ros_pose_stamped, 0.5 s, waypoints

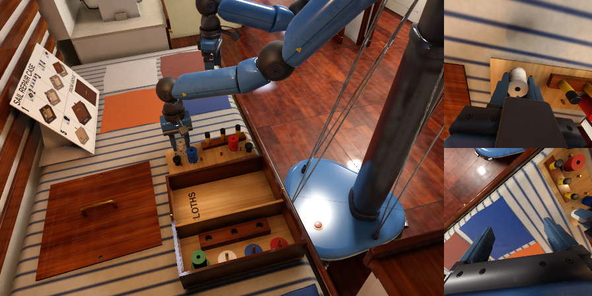R 531 3 937, 0 0 -100, 0 100 0, 94. L 610 229 775, 0 0 -100, -90 -43 0, 34. Base. Camera 271 922 1484, 19 -69 -70, -98 -21 -7
right_pose: {position: {x: 0.5314, y: 0.0032, z: 0.9366}, orientation: {x: 0.000, y: -1.000, z: 0.000, w: 0.000}}
right_gripper: {position: 0.0940}
left_pose: {position: {x: 0.6095, y: 0.2290, z: 0.7748}, orientation: {x: -0.846, y: 0.533, z: 0.000, w: 0.000}}
left_gripper: {position: 0.0343}
base: {forward: 0.0000, left: 0.0000, turn_left: 0.000}

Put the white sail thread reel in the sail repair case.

right_pose: {position: {x: 0.5315, y: 0.0033, z: 0.9365}, orientation: {x: 0.000, y: -1.000, z: 0.000, w: 0.000}}
left_pose: {position: {x: 0.6099, y: 0.2295, z: 0.8027}, orientation: {x: -0.846, y: 0.533, z: 0.000, w: 0.001}}
left_gripper: {position: 0.0306}
base: {forward: 0.0001, left: 0.0000, turn_left: 0.000}
